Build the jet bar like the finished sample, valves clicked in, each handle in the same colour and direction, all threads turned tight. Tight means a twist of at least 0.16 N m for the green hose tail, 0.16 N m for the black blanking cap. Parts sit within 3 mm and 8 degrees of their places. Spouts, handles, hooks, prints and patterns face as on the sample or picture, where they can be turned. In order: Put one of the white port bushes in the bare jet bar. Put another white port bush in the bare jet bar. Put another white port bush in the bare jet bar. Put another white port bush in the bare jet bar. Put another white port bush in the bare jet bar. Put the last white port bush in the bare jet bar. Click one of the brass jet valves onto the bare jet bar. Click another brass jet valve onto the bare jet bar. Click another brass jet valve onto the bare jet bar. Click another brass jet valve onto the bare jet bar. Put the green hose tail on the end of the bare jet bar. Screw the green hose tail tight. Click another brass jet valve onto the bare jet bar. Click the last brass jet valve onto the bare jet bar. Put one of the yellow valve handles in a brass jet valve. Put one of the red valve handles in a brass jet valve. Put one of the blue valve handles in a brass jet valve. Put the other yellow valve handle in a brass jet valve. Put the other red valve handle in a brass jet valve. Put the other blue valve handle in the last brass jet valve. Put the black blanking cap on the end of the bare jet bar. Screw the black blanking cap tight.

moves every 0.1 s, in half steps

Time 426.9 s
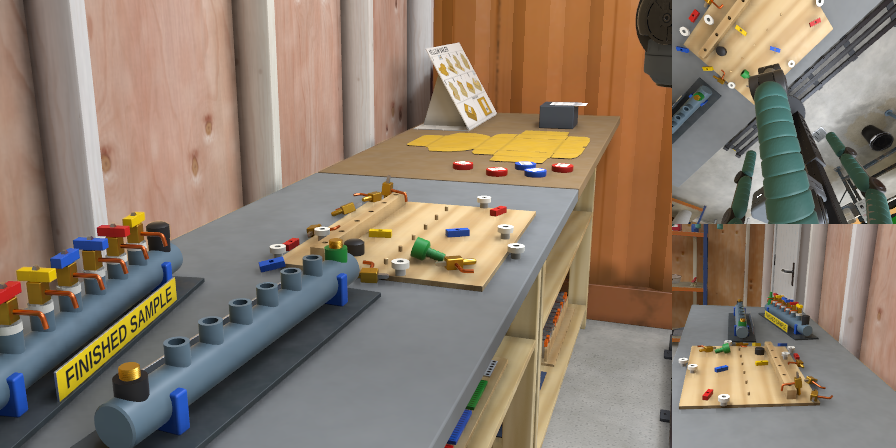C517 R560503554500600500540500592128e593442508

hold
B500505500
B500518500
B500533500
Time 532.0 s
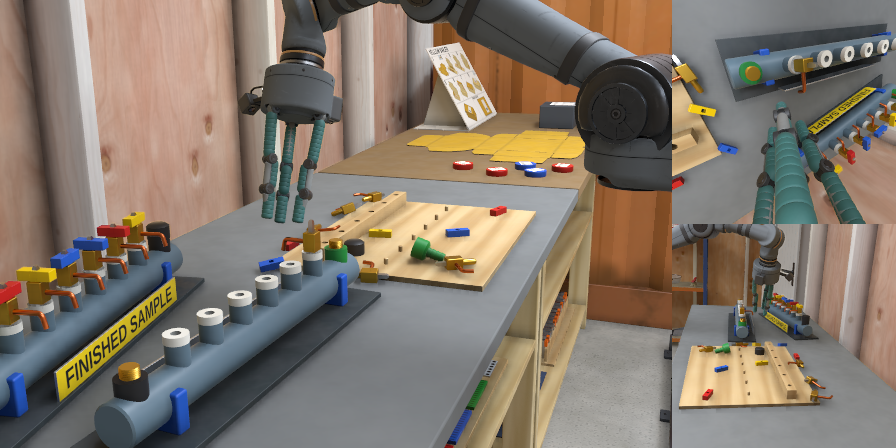C517 R478575511483591462520466408033e532500499

R487546527491502526500
R491530518495502518500
R495516510
R499506504499500504500
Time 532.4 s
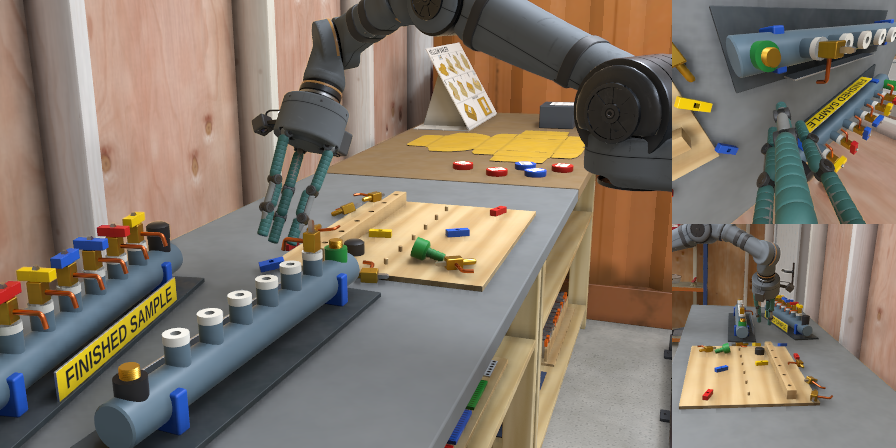C517 R476582516470586458524464410033e535503504

hold
hold
hold
hold
B500498500
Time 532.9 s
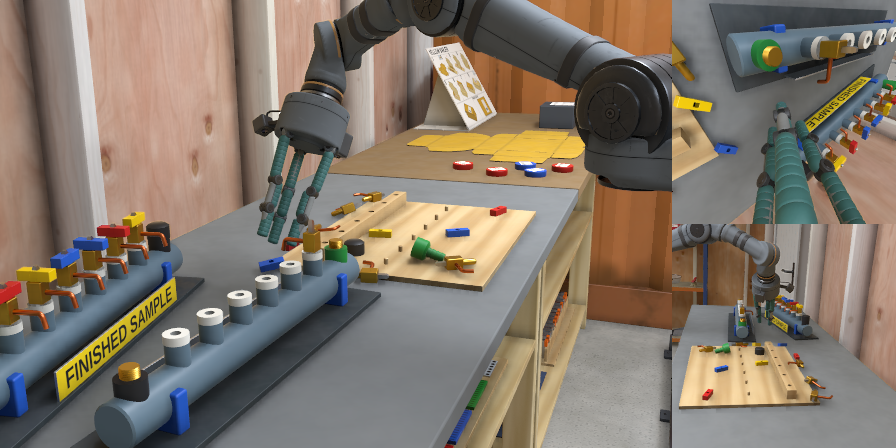C517 R476582516470585458525464410033e536504505

B500492500
B500485500
B500477500
B500469500
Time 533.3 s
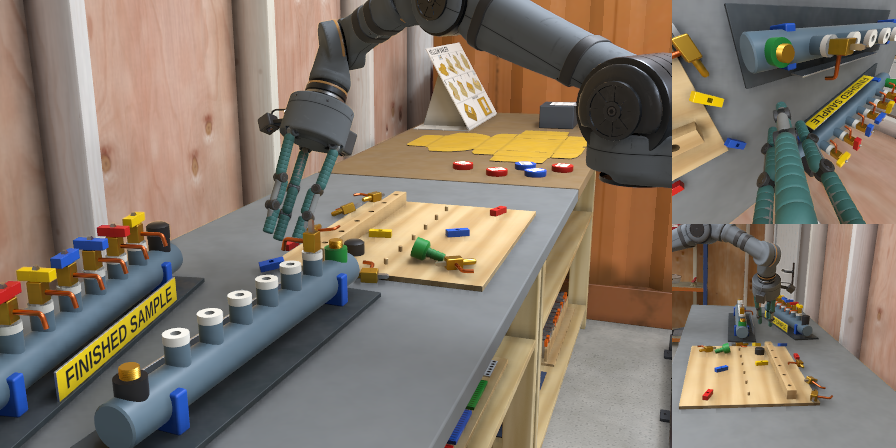C517 R478582521470586458525464410033e538504510

B500461500
B500455500
B500450500
B500445500
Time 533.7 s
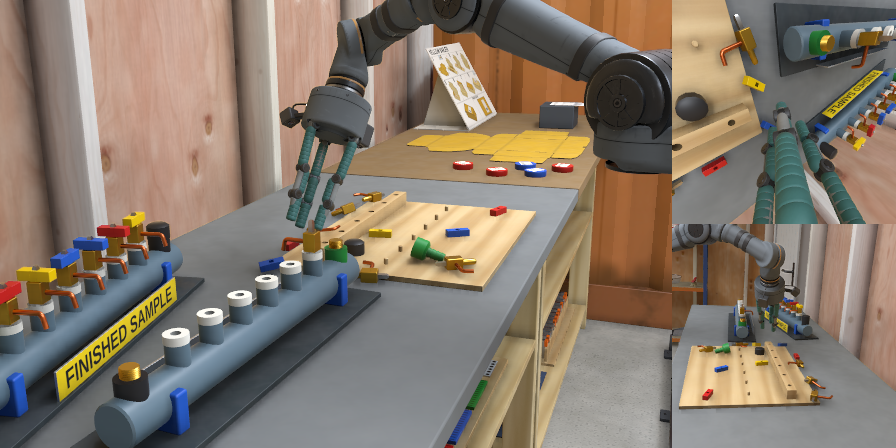C517 R486582539470585458524464410033e546504528

B500440500
B500436500
B500433500
B500431500
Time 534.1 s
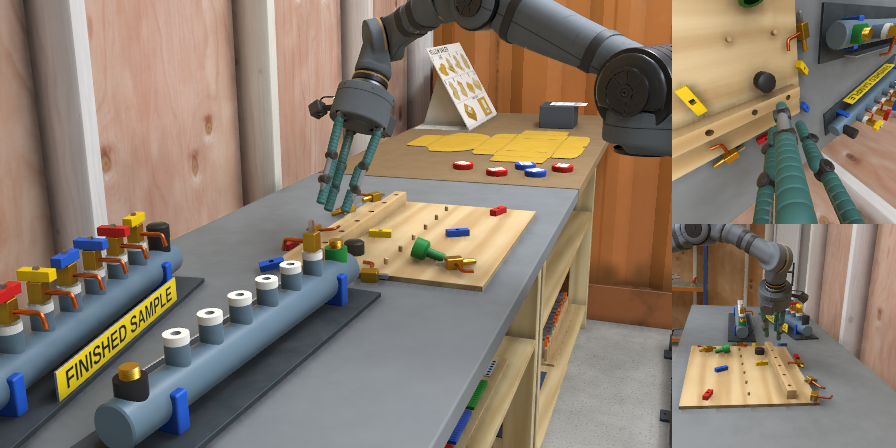C517 R497582565470585458525464410033e557504553

B501430500
B501431500
B500432500
B500433500
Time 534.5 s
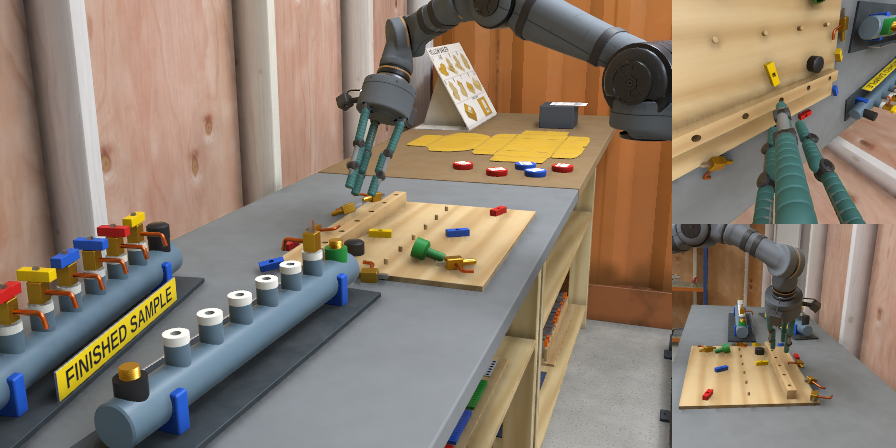C517 R509582593470585458524464410033e569504582

B500435500
B500439500
B500444500
B500449500
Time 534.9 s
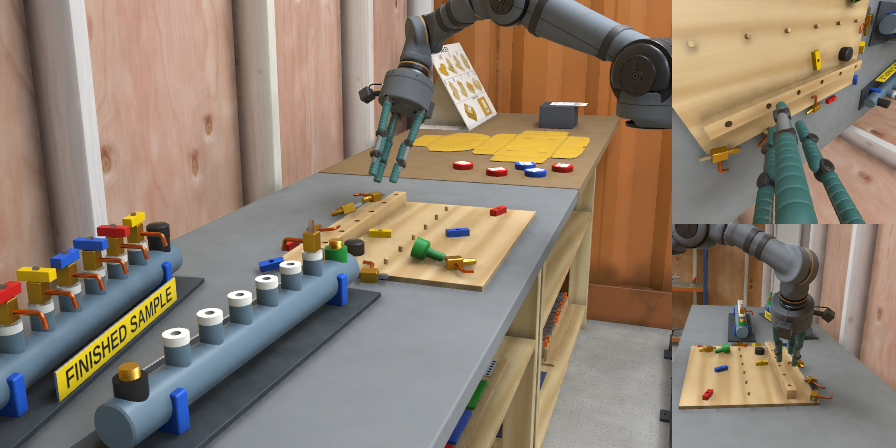C517 R520582618470585457525464410033e580504607

B500454500
B500460500
B500467500
B500475500
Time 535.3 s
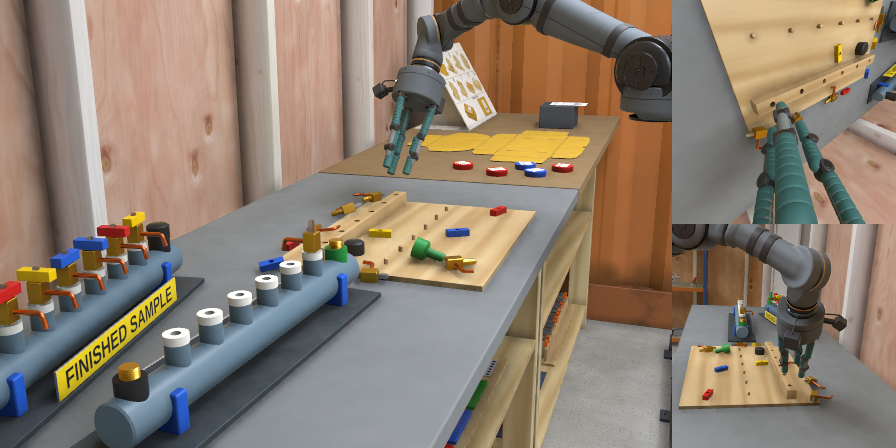C517 R527582635470585457525464410033e587504624

B500483500
B500491500
hold
hold
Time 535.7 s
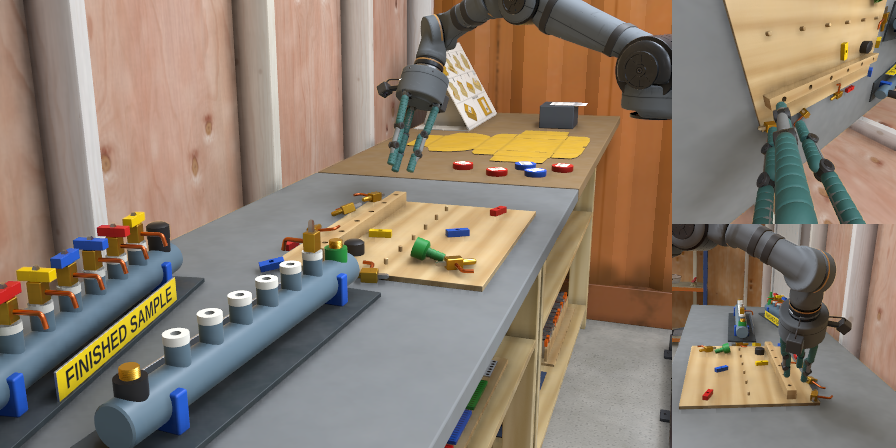C517 R529582639470585457525464410033e589504628

R494494508497500505500
R490492522495500512500
R490508535494500521500
R486524536491502526500
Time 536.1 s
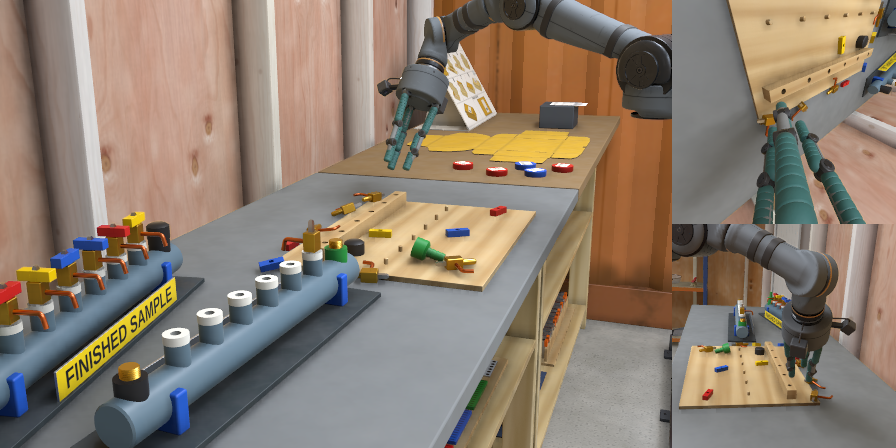C517 R527582643463581455528463411033e591507632

R485538532489502526500
R487542527491502526500
R491534518494502521500
R493520511496502514500
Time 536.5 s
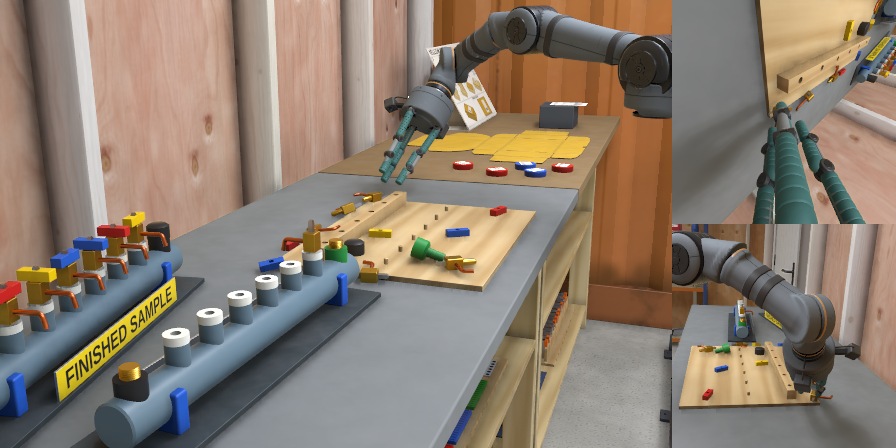C517 R525590648449570450534463414033e595519640

R495508506
R499504503
hold
hold
hold
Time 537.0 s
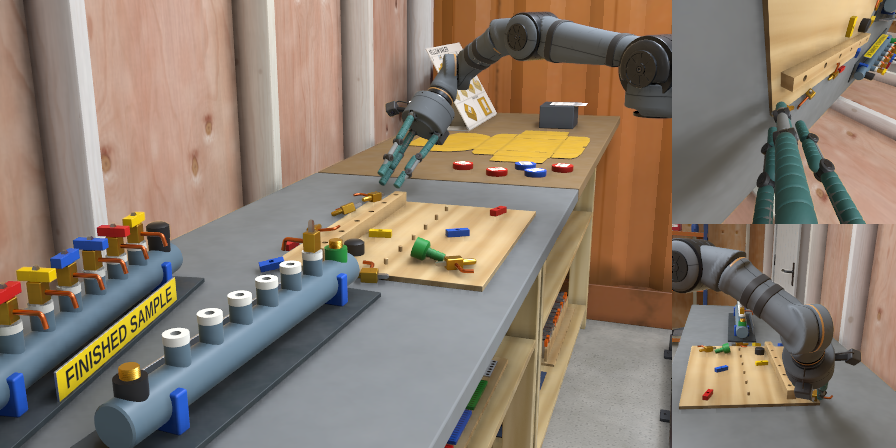C517 R524591649447568450534463414033e595521641

R489502493502498499500
R478504484502496499500
R473512479501496497500
R478518482
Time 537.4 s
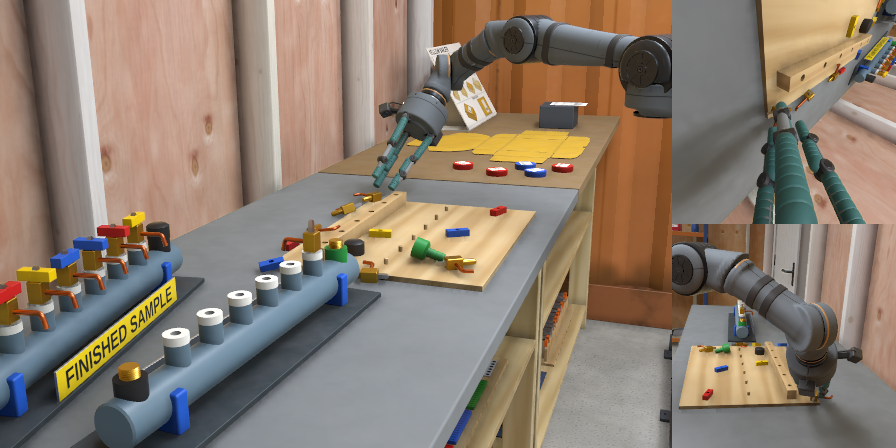C517 R520593646449569449536463414033e592523640

R483518486
R488516489
hold
R498502501
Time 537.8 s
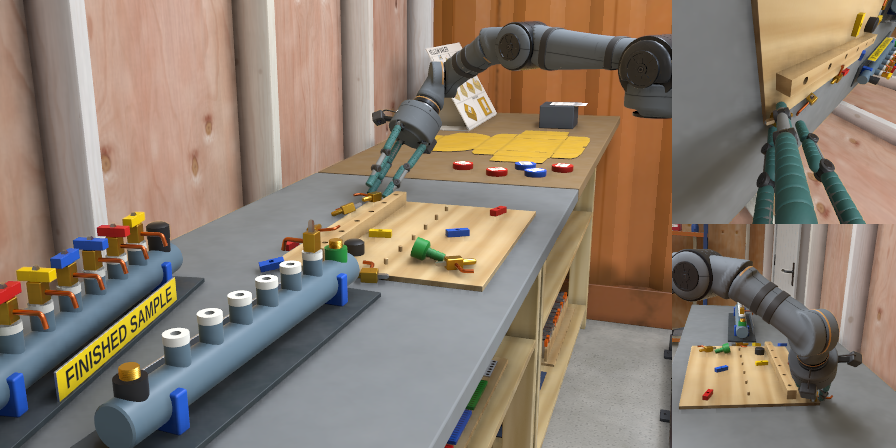C517 R518596644449569449536463414033e590525638

R501500502
R500500500500498500467
hold
hold
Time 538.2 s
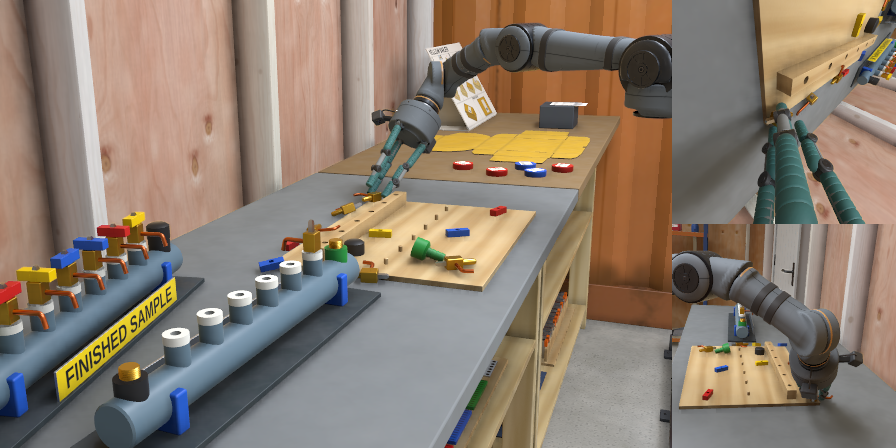C517 R518596644449569449536463414027e590526639

hold
hold
hold
hold
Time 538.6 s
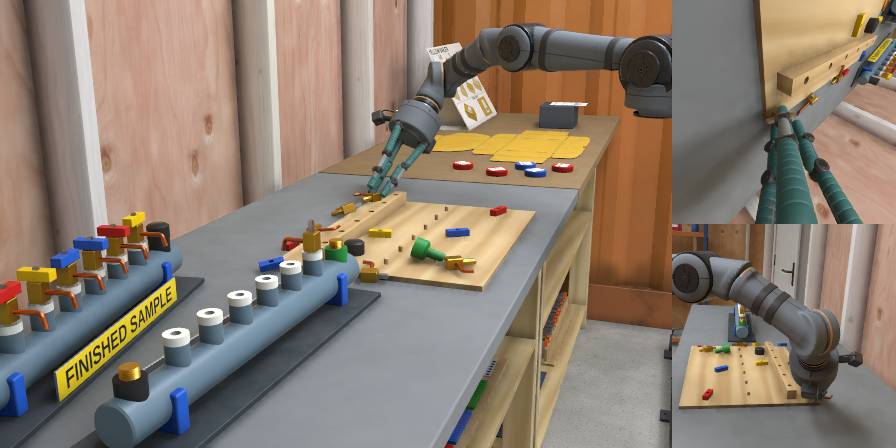C517 R518596644449569449536463414022e590526638

hold
hold
hold
R500484500
R502464499504500499500
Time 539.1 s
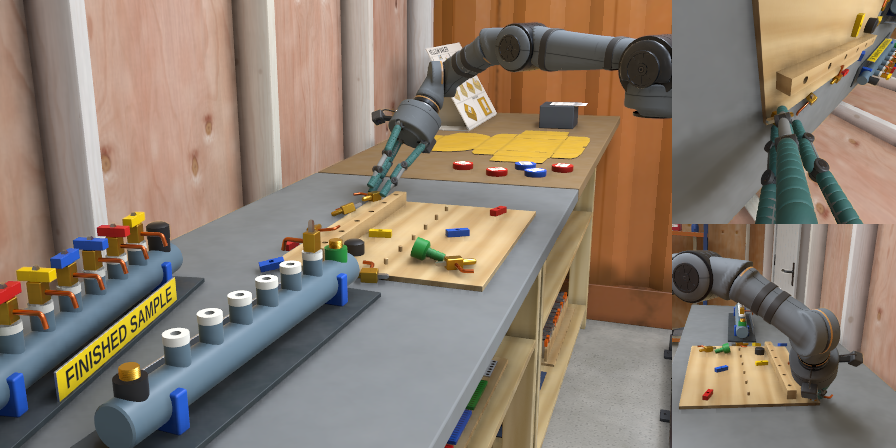C517 R517595644449569449536463414021e591525638

R504448492511500495500
R506442486518498490500
R507448475521496487500
R509464470521496487500
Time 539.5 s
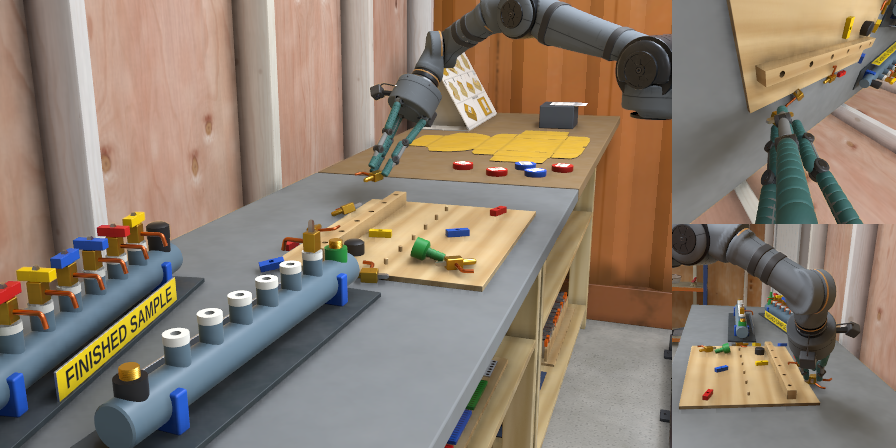C517 R519583641454578457535472411021e589508630

R511486474517498488500
R507502483510498493500
R504508492505498496500
hold
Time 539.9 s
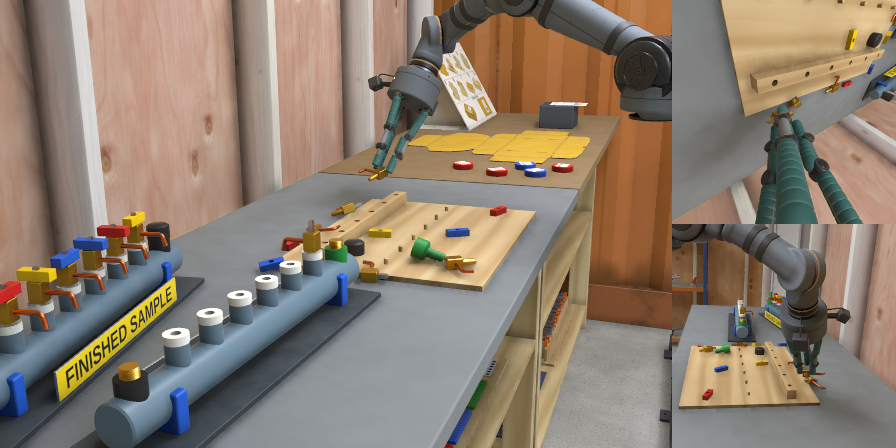C517 R520582637459584464535478409021e588500622

hold
hold
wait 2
B500501500
B500506500
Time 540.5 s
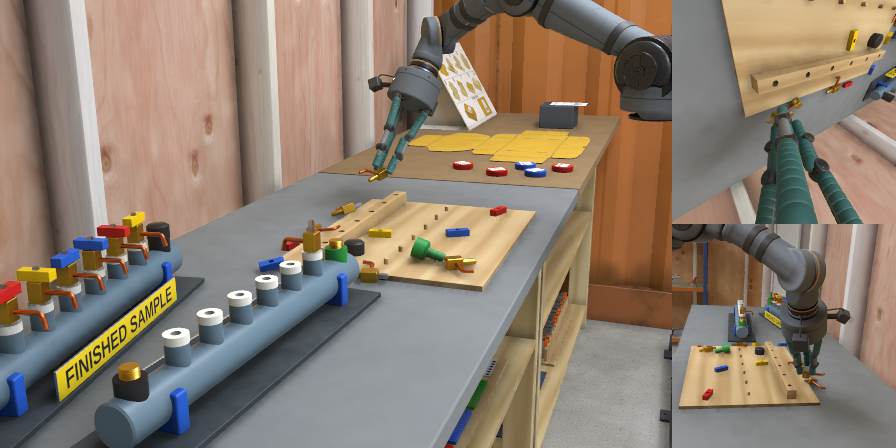C517 R520582637459584464535478409021e588500622

B500515500
B500524500
B500531500
B500538500
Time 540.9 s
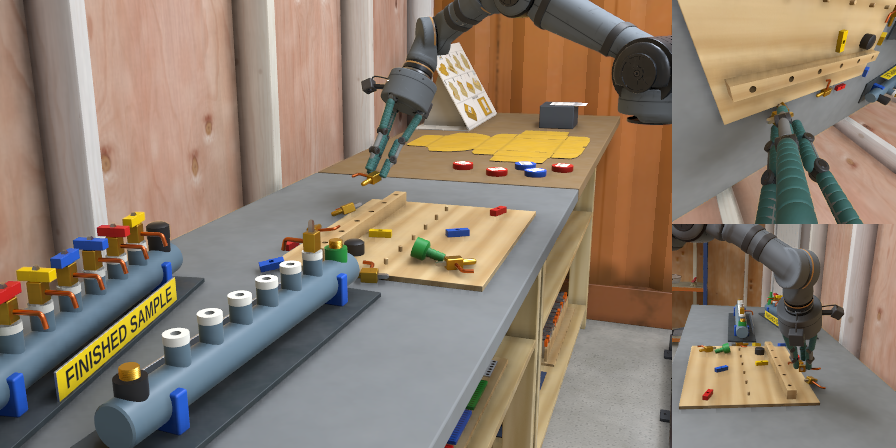C517 R515582626459584464535478409021e584500614

B500545500
B500551500
B500556500
B500560500
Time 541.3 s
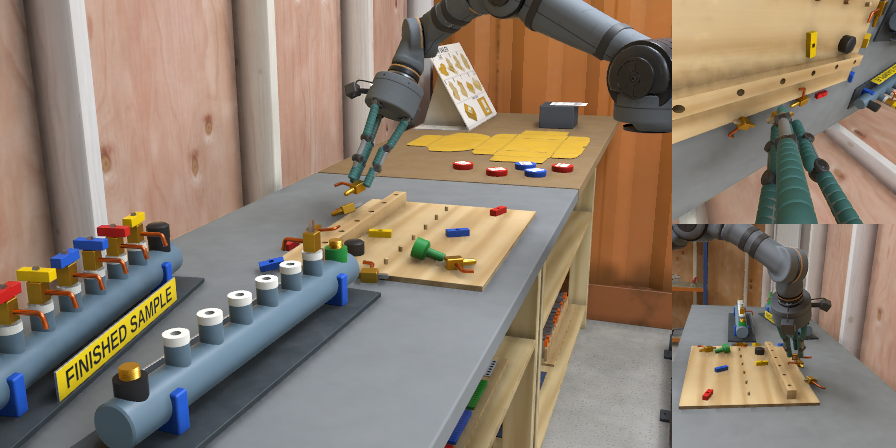C517 R506582605459584464535478409021e575500593

B500564500
B500566500
B500568500
B499570500
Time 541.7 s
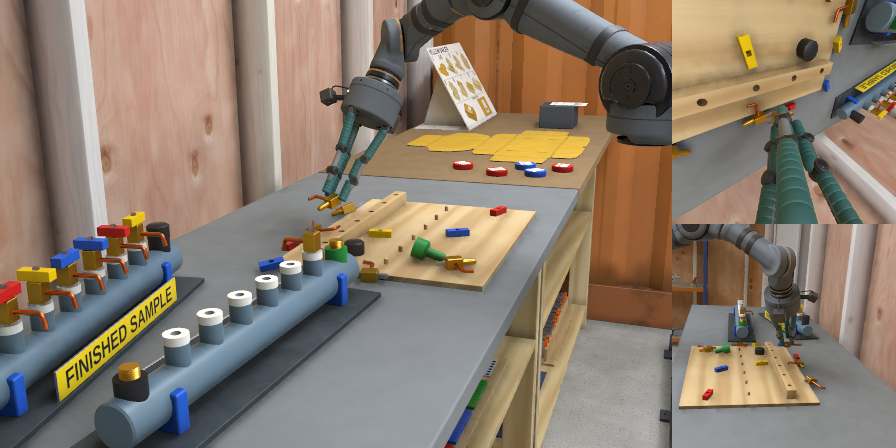C517 R494582578459584464535478409021e563500567

B499570500
B500569500
B500567500
B500564500
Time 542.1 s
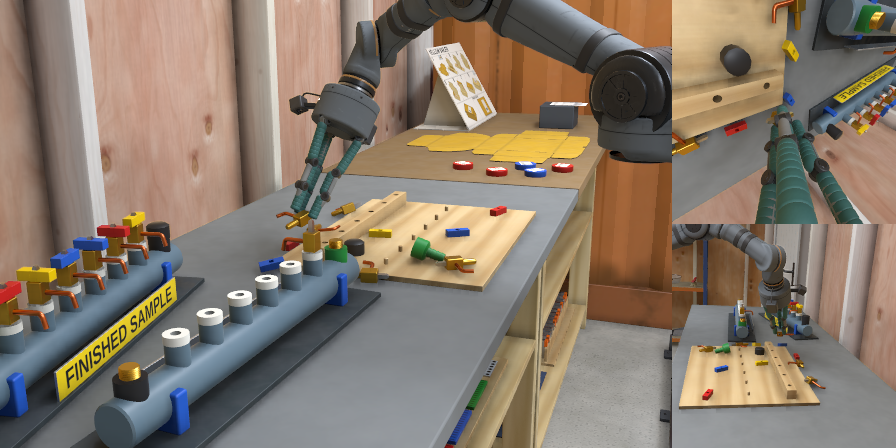C517 R482582550459584464535479409021e551500538

B500561500
B500557500
B500552500
B500546500
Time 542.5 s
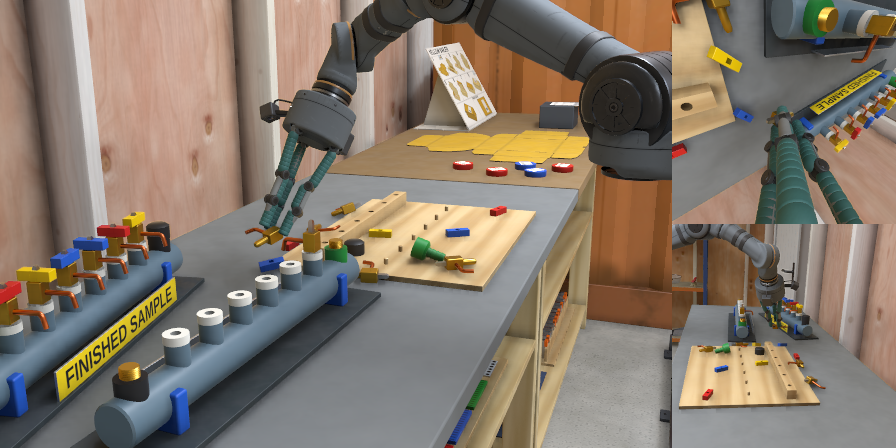C517 R472582527459584464535479409021e541500515

B500539500
B500532500
B500525500
B500517500
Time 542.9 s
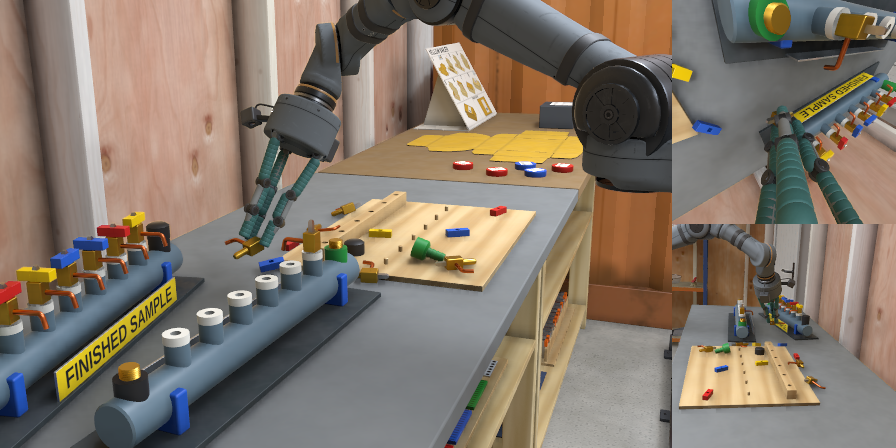C517 R467582515459584464535479409021e535500501

B500509500
hold
hold
hold
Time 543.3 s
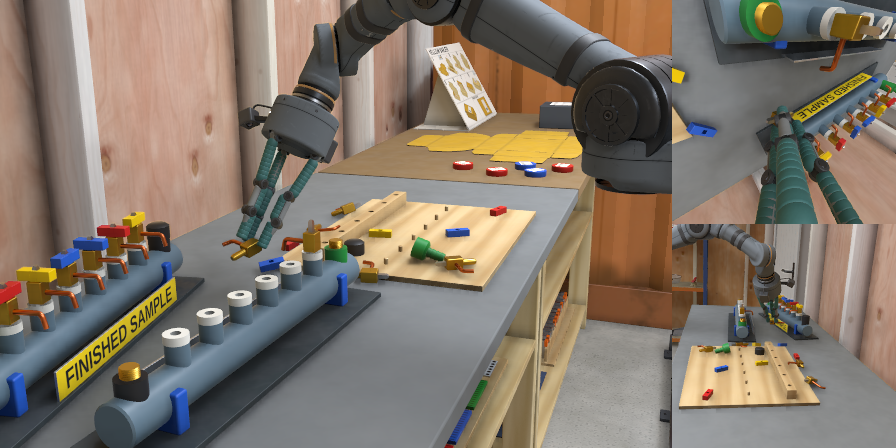C517 R467582514459584464535478409021e534500499

hold
hold
R504492492507498496500
R506482486516498491500
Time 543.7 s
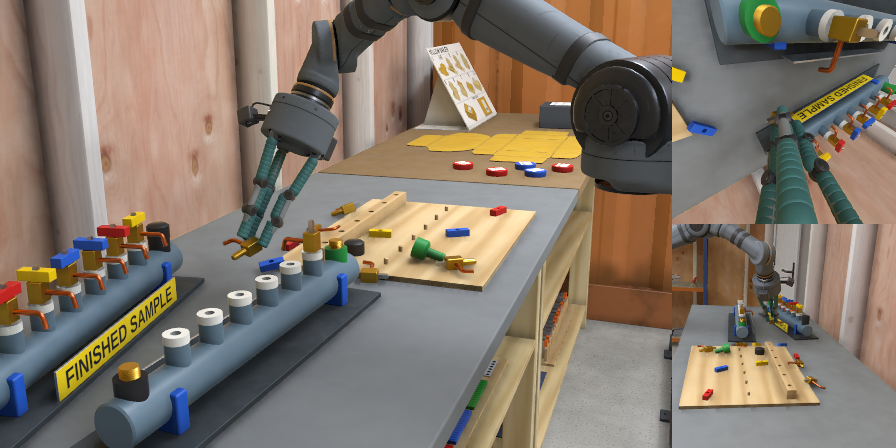C517 R467581513461586467536481408021e534499498

R509474474524498484500
R511470467528496481500
R511468467529494480500
R512468471529494480500
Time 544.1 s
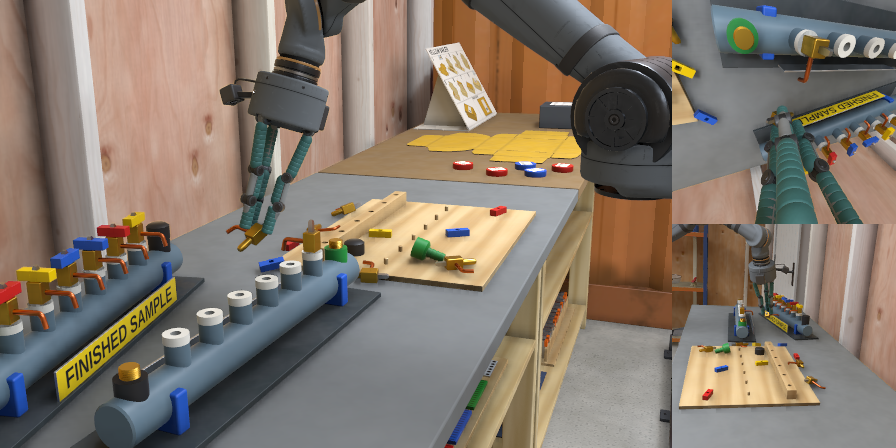C517 R469575507473595485537496407021e533488483

R513470469529494478500
R512474465531494478500
R511476463531494478500
R513478462528494477500
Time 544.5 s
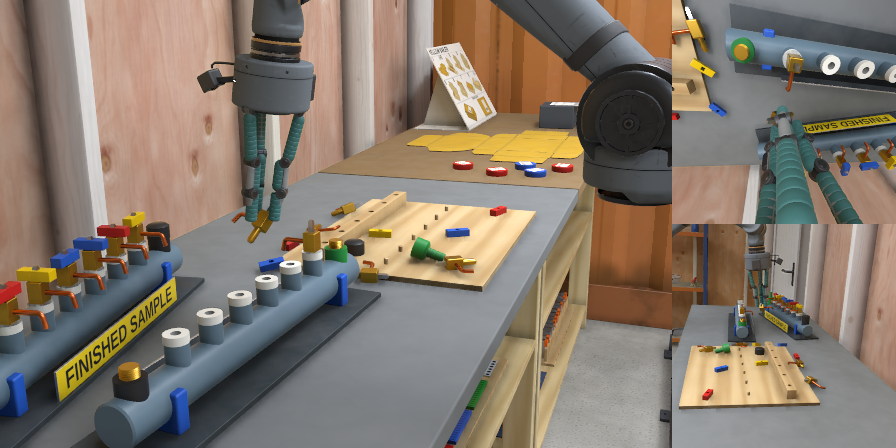C517 R472569499488599507541511410021e530482467

R513482462528496477500
R513484460528496477500
R514486458528494477500
R514488458528494477500
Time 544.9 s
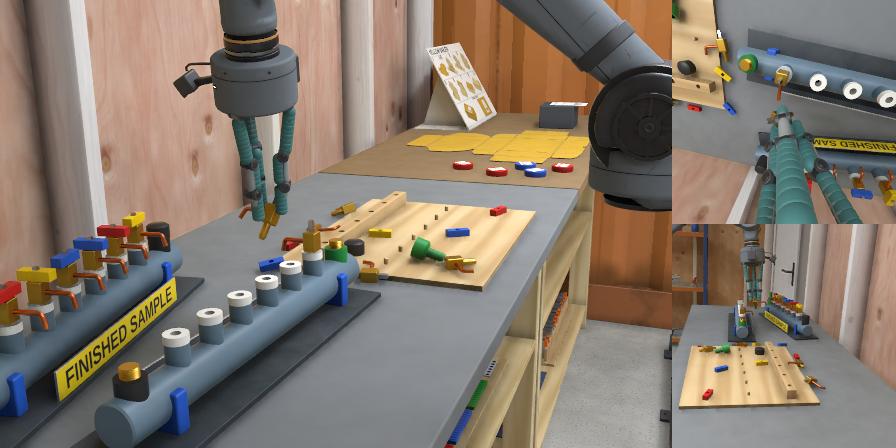C517 R475565490503596527548522415021e527480453

R515492460528496477500
R515496460528496475500
R515502460528496475500
R515508460528496475500
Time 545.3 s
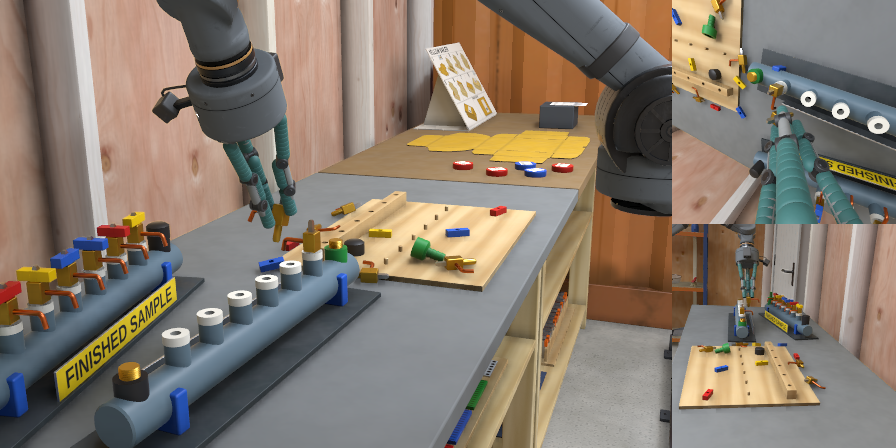C517 R478565482518586547555530422021e521484440

R513514460528496475500
R511516463526496477500
R508514472520496483500
R507510481511498488500
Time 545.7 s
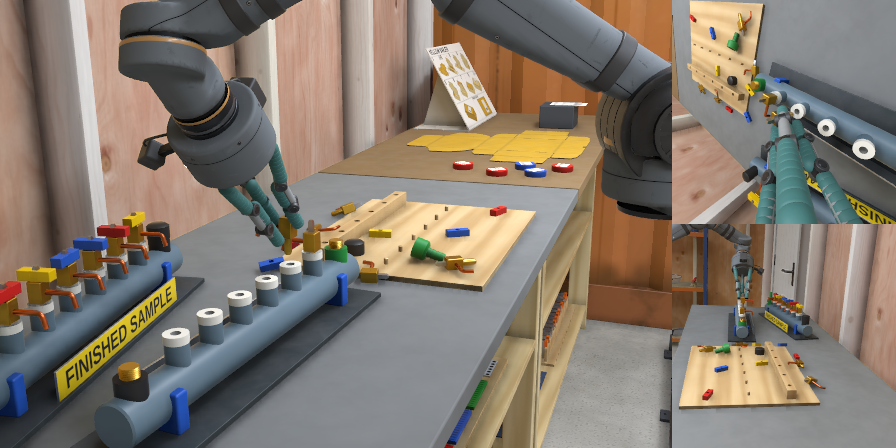C517 R481568474529573561562535430021e515491429

R504506492505500494500
R501502497501500497500
hold
hold
hold
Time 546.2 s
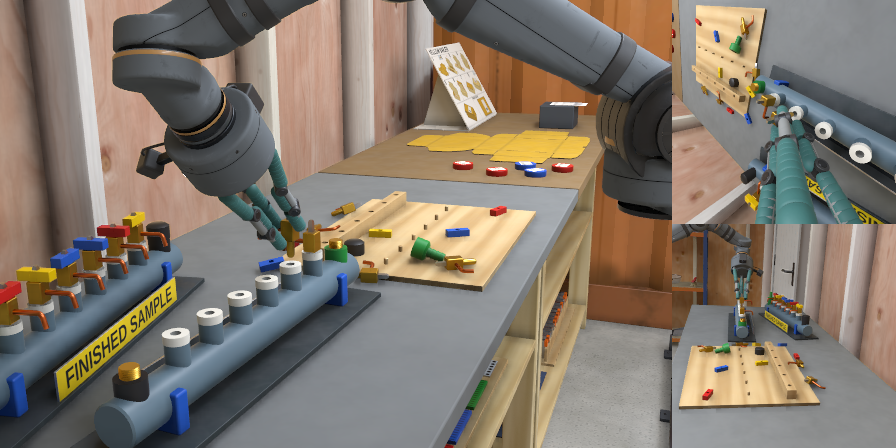C517 R481568474530572562563534430021e513493428

R501506502
R501512502
R501514502
R500516500500498500500
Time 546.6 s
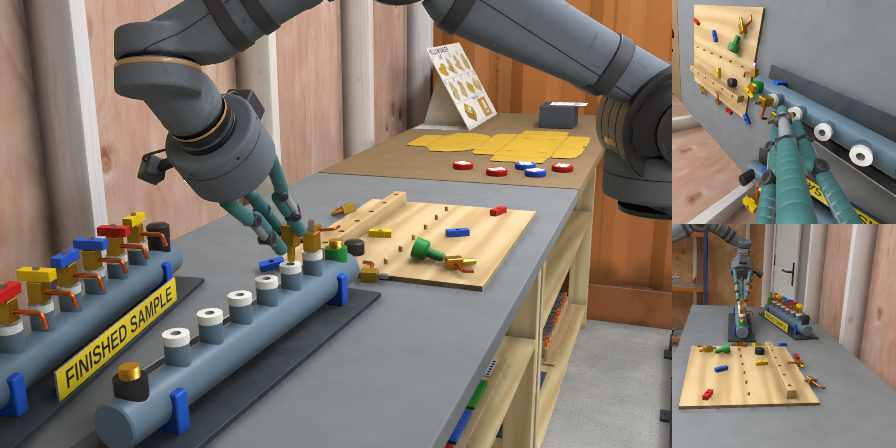C517 R481570474531572562562534430021e513494428

R500518500
R500516500
hold
R501502502
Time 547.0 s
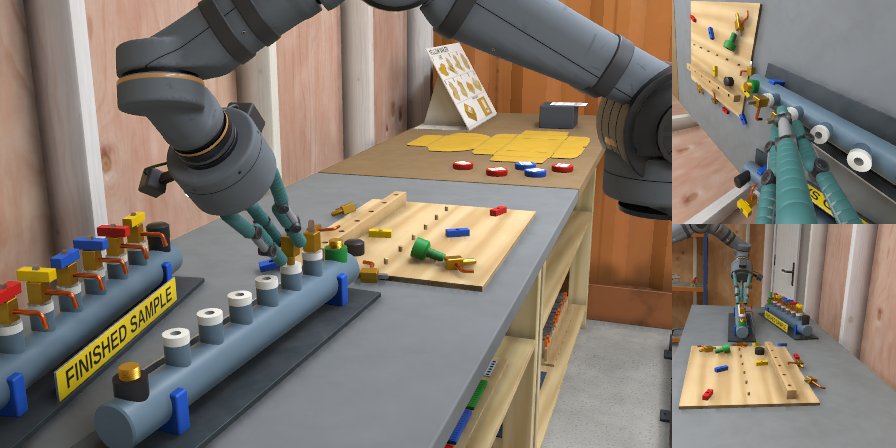C517 R481573474530572563563534430021e512495428

hold
hold
hold
R500510500
R500522500
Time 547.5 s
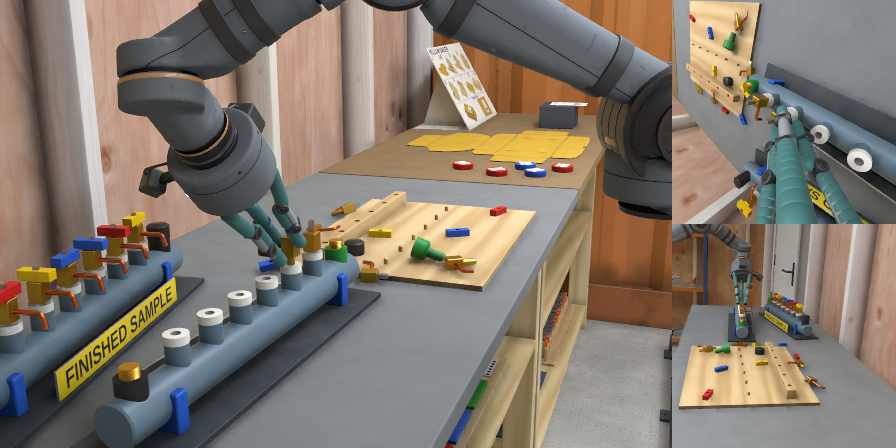C517 R481574474530572562563534430021e512496428

R500524500
R503522501
R503528501
R503532501
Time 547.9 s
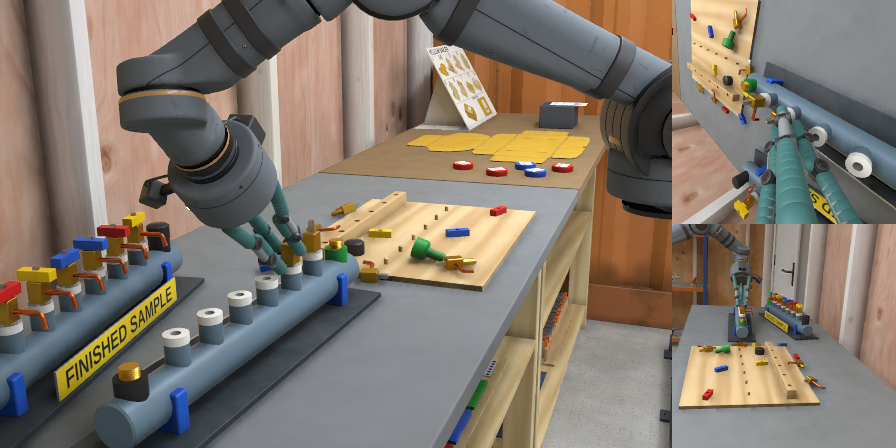C517 R481576474529571564563536432022e511498427

R503530501
hold
hold
R503514501
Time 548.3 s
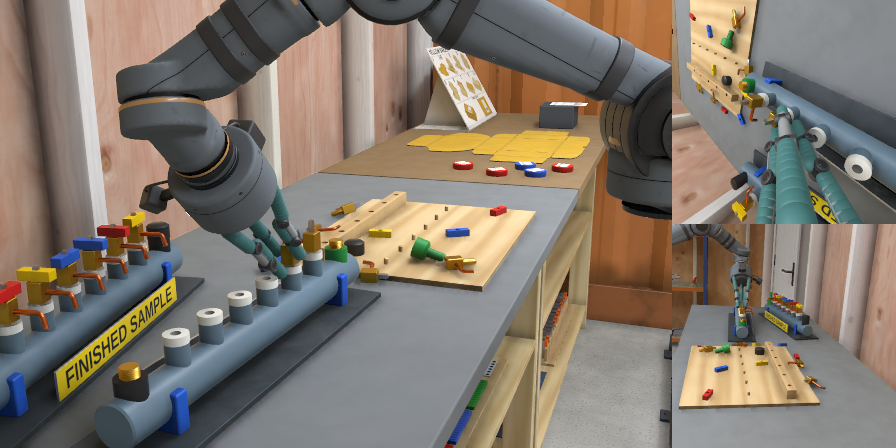C517 R481578474529570565563536432021e510498427

R500508500
R500500500
R500494500
hold
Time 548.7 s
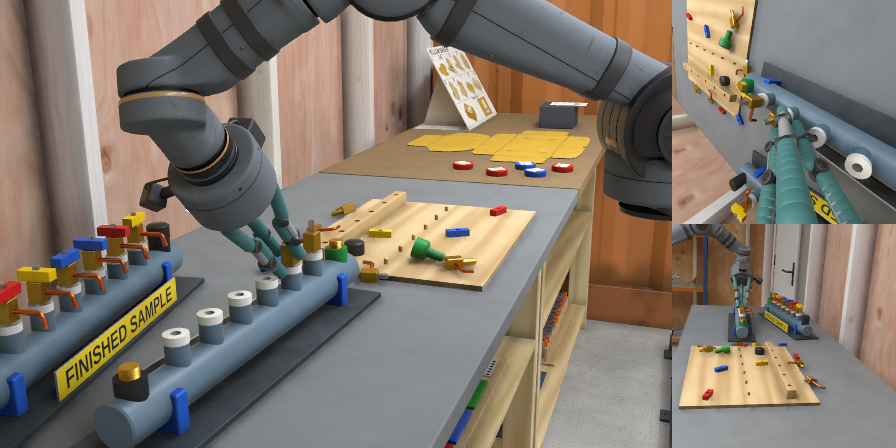C517 R481577474530572563563535431021e511497427

R500494500
hold
hold
R500494500500500500512
hold
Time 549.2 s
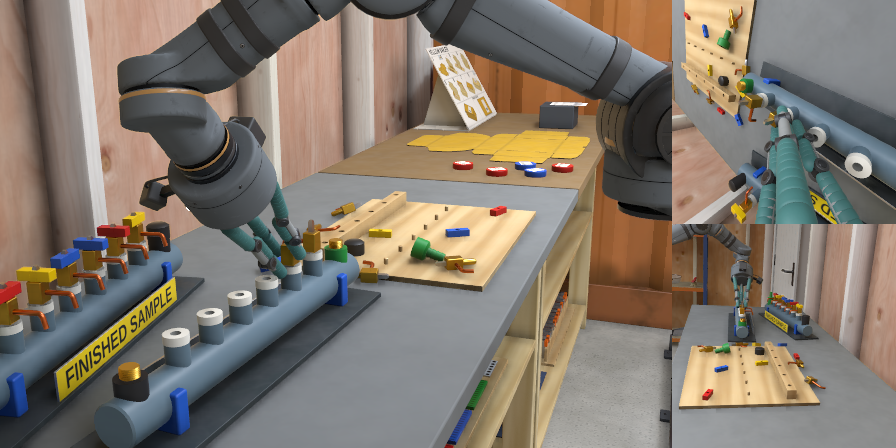C517 R481577474529573562563534430022e511497428

hold
hold
hold
hold
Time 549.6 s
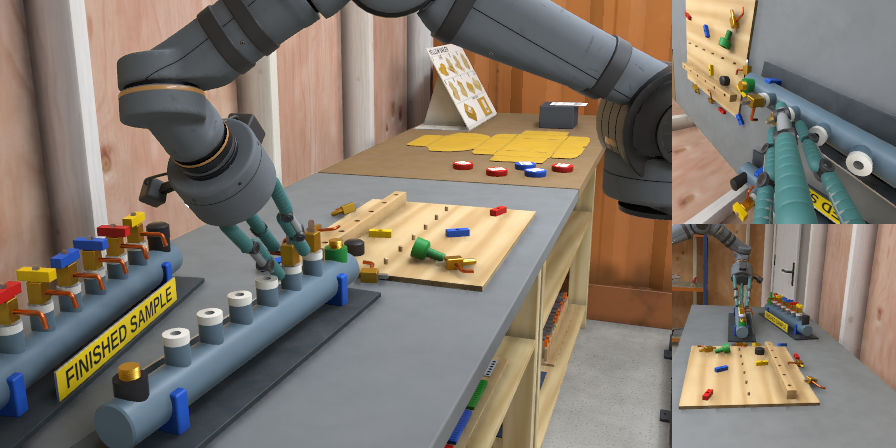C517 R481577474530572562563534430033e511497428

hold
hold
R493484485
R485464473498502501484
R483438478492502507500
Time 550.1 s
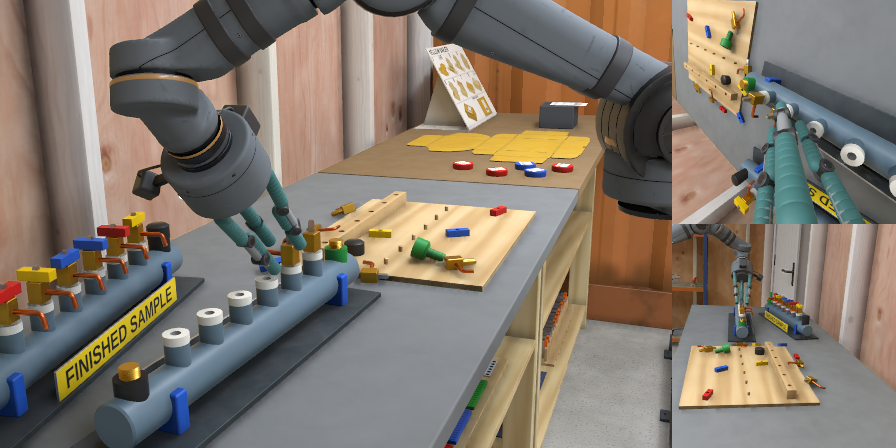C517 R479573471530573562563534430032e511496426

R487426498483504514500
R484442530477508520500
R477474562473508521500
R471512580473508521500
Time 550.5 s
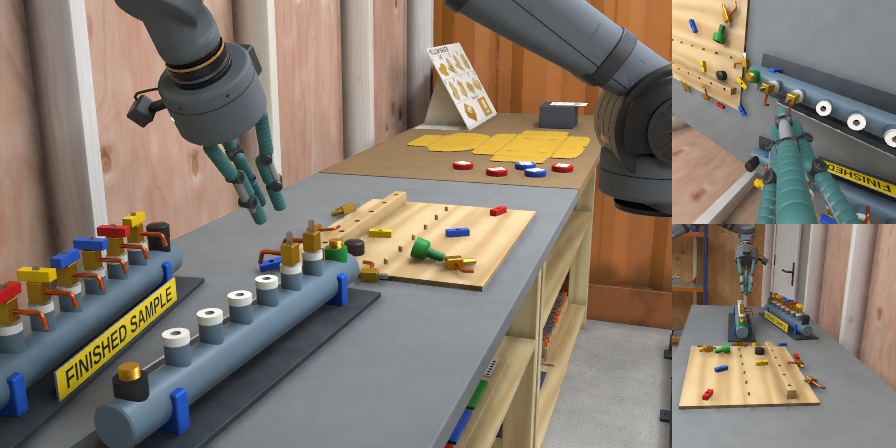C517 R475561476522585548555530422017e517488436

R469540587473510521500
R471562580473510521500
R473572569475508520500
R479562548480506517500
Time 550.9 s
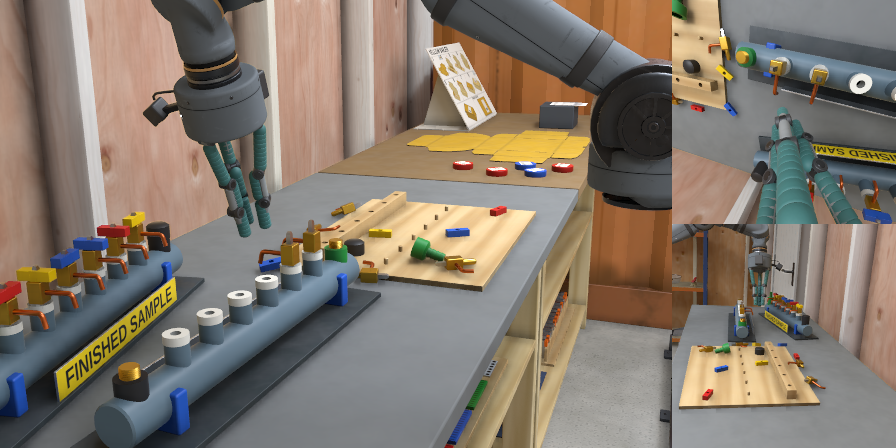C517 R469573493512595528546520413017e516493455

R488544529487504512500
R494524514494502508500
R497510503
hold
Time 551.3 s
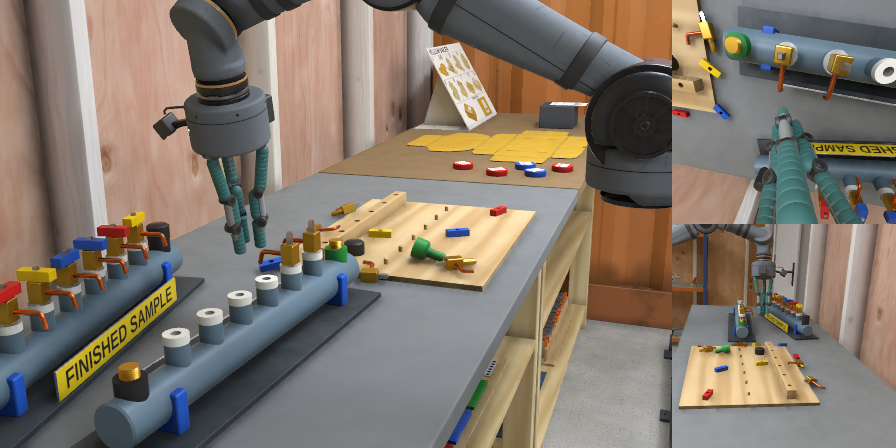C517 R467579497507597522543517411017e516495460

hold
hold
B500499500
B500494500
B500484500
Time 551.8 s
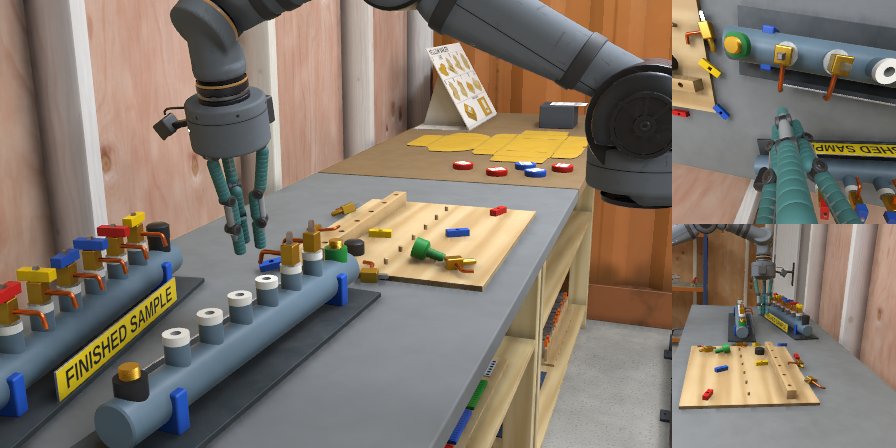C517 R467579498506597523543518411017e516495461

B500473500
R504500505498500501500 B500462500
B500453500
B500446500
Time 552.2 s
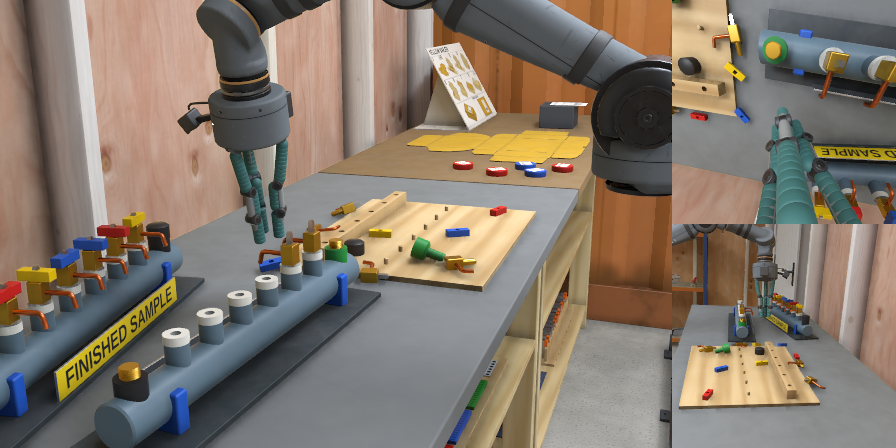C517 R474579512506597522543517411017e523495475

B500440500
B500437500
B500435500
B500435500
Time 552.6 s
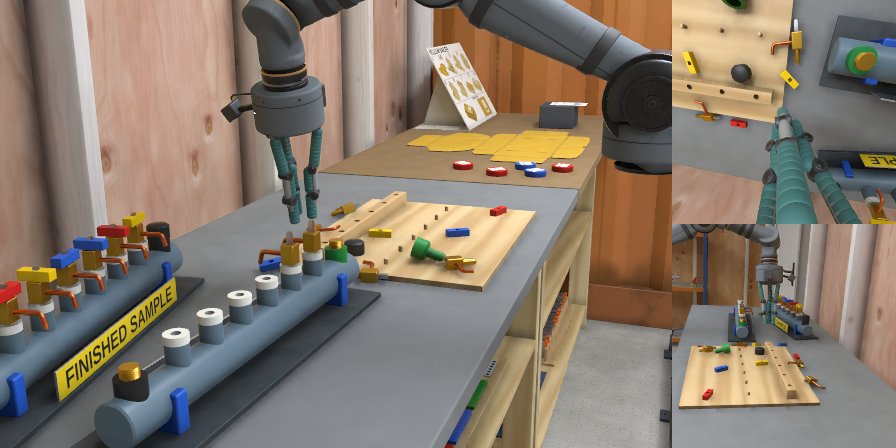C517 R485579538506597522543517411017e534495500

B500438500
B501443500
B501449500
R497502499 B499456500
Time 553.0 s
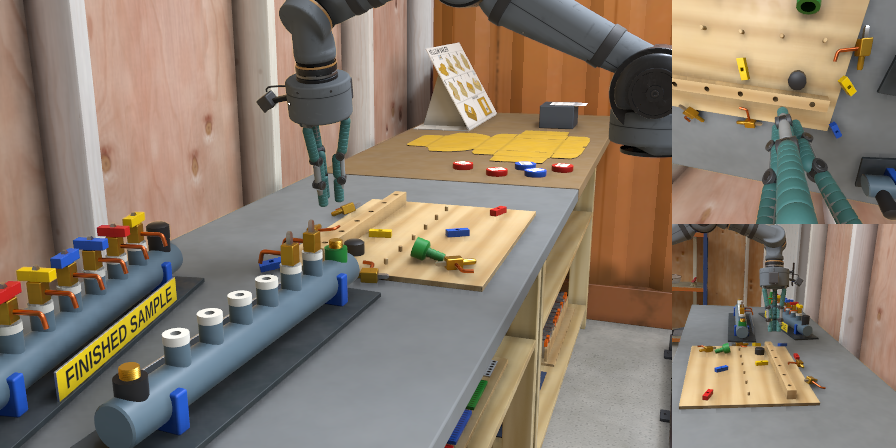C517 R495579562506597522543517411017e544495524

B499465500
B501475500
B501487500
hold
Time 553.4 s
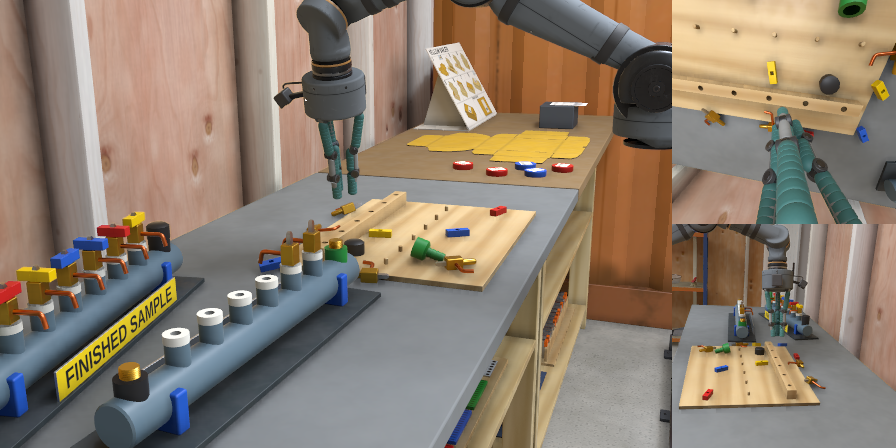C517 R499579573506597522543517411017e548495535

hold
hold
hold
hold
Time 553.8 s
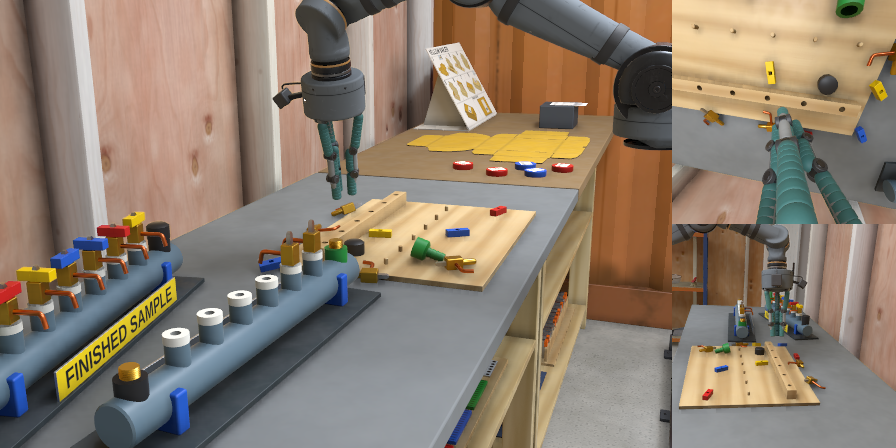C517 R499579572506597522543517411017e548495535

hold
hold
hold
hold
